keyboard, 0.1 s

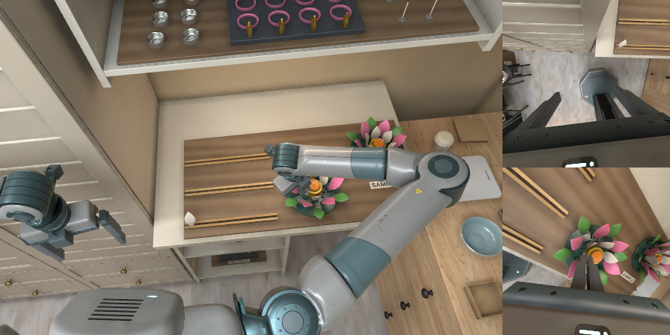R 124 1025 521, 26 95 18, 78 -31 55, 4. L -397 798 268, 0 100 0, 97 0 26, 128. Base. Camera 1120, -4 86 50, 100 4 0

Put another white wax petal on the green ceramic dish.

-
